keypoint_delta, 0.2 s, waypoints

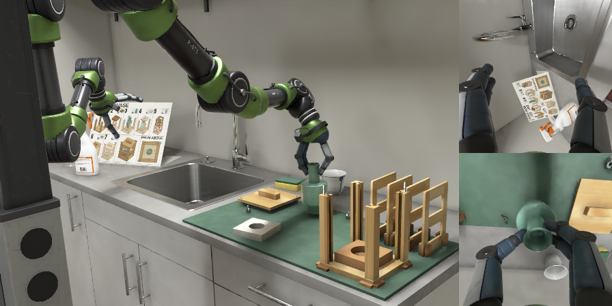R 232 412 1460, 0 100 0, -77 0 63, 22, tips 0 -19 143, 12 21 146, -12 20 145. L -376 268 1767, 50 55 67, -54 80 -25, 126, tips 0 75 145, 12 -74 147, -12 -74 147. Base. Camera 559, -1 23 97, 100 5 0

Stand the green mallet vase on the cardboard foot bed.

R504460475488500509511500490t500523489i500478492m500481493 L500500500i500500500m500500500 B500500500
